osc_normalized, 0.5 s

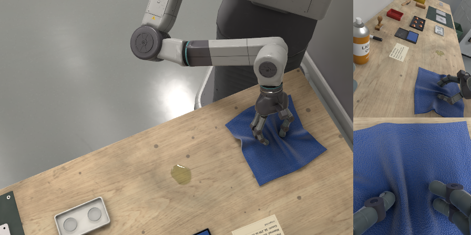R 481 145 920, 44 29 -85, 66 -75 9, 42, tips 0 -29 145, 12 28 147, -12 33 147. L 470 412 1185, 66 -60 -45, -55 -79 26, 126, tips 0 75 145, 12 -74 147, -12 -74 147. Camera 999 123 2125, -36 -20 -91, -37 93 -5

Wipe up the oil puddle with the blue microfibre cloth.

[0.000, 0.000, 0.000, 0.000, 0.000, 0.000, 1.00, 0.000, 0.174, -0.060, 0.000, -0.151, -0.044, 0.000, -0.152, -0.038, 0.000, 0.000, 0.000, 0.000, 0.000, 0.000, -1.00, 0.000, 0.000, 0.000, 0.000, 0.000, 0.000, 0.000, 0.000, 0.000]
